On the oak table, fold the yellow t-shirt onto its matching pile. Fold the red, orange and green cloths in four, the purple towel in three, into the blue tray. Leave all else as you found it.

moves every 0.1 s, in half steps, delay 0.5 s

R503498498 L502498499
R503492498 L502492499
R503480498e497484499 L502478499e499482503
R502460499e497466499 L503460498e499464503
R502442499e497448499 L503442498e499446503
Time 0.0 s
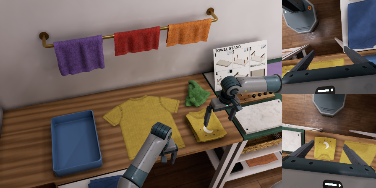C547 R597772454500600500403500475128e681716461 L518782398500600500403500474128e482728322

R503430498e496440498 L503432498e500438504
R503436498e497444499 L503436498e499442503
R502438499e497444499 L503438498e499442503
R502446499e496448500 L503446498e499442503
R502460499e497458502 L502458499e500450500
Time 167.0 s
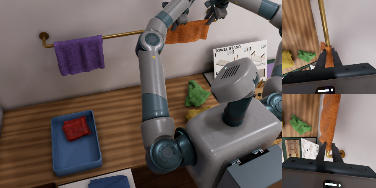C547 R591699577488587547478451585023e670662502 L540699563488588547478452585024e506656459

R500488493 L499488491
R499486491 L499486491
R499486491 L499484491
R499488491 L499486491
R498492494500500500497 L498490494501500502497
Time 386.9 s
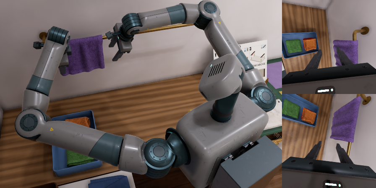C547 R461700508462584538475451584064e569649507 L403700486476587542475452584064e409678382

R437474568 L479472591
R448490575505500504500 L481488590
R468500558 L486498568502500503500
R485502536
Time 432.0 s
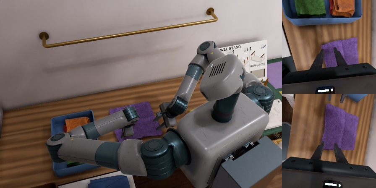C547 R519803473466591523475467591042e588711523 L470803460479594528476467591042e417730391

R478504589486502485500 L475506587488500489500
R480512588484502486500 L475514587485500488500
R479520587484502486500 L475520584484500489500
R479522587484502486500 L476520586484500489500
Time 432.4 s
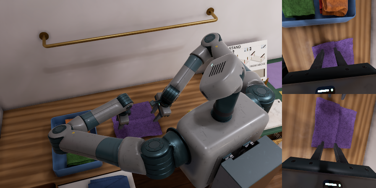C547 R516802486472594519475474593042e592701525 L466802473484596522475474593042e418726399

R478522585484502486500 L476522586484500489500
R480524584484502486500 L477524583484500489500
R482532580484500489500 L478532580485502491500
R483542574485500491500 L479540575486500492500
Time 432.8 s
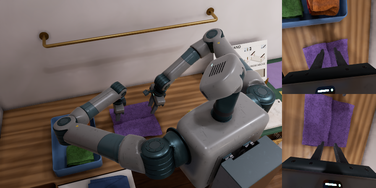C547 R512802502482598511474484595042e593695525 L461802488491599514474484595042e422724408

R484550569486500492500 L482550568487500494500
R485554562488500496500 L484554560489500498500
R488542545492500498500 L489542542492500498500
R494526525
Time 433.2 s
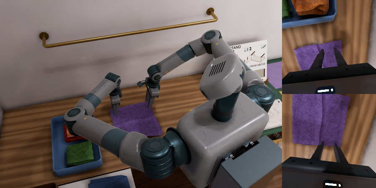C547 R508806516490599502474495597042e590698524 L457806503497600503474496596042e431725421

L499510506
hold
L501500497
R501498497
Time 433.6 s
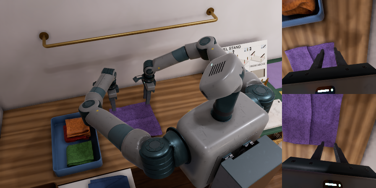C547 R505814528495600493474505597042e584707522 L454814515502600495474506596042e445727434

hold
hold
R501508497501500497500 L501508494
R499520498503500493500 L502520492
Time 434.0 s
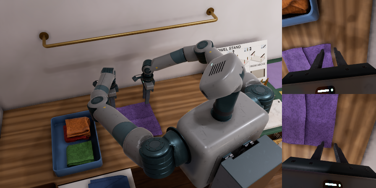C547 R505817532495599491474507596042e583710521 L453817518503600493474508596042e452728439

R499522498502500492500 L501522490
R500514500 L502514492
R502506499 L501504494
hold
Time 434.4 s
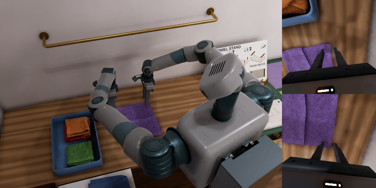C547 R505817531495600491474507596042e583710521 L453817518502600493474507596042e452728439

hold
hold
hold
L501498497
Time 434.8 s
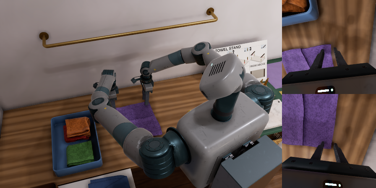C547 R504820532498600492475507596042e579712520 L453821517502600493474507596042e453730439

hold
R501496497
hold
hold
R501498497
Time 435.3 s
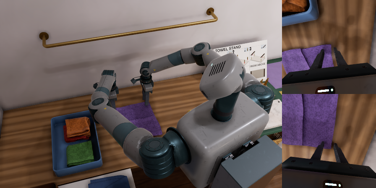C547 R504821532499600492475507596042e579713520 L453821517502600493474507596042e453730439

hold
R501498497
hold
R501500497 L501500497
R501506497 L501504497
R501512497 L502510496
R501516497 L502514496
R502514499 L502514496
R502508499 L501510497
hold
